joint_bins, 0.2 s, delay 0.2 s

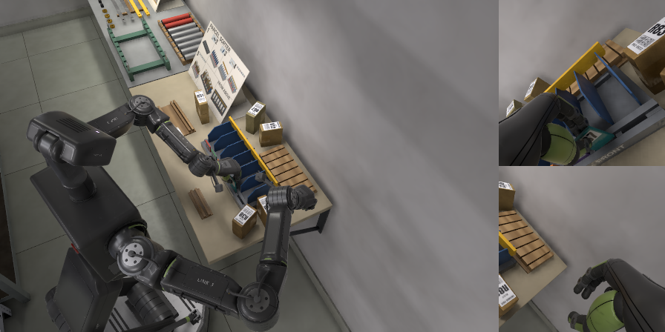R joints 107 69 -105 108 -109 60 -135, 521 -323 262, 2 1 -100, 100 1 2, 26, tips 15 26 125, 24 67 125, 6 67 125, -10 40 66, -22 39 59. L joints 78 17 -106 98 29 -69 87, 512 -11 81, 13 5 -99, -97 22 -11, 0, tips 14 -38 124, 24 -54 125, 6 -54 125, -10 -43 56, -22 -42 51. Torso joints 445. Base. Camera -17 -668 1326, 41 43 -81, 74 -67 1

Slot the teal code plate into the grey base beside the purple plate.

128 128 128 128 129 128 127 68 128 128 128 128 128 128 128 128 128 128 128 128 128 128 128 130 114 119 119 128 117 124 2 128 128 128 128 128 128 128 128 128 128 128 128 128 128 128 127 128 128 128
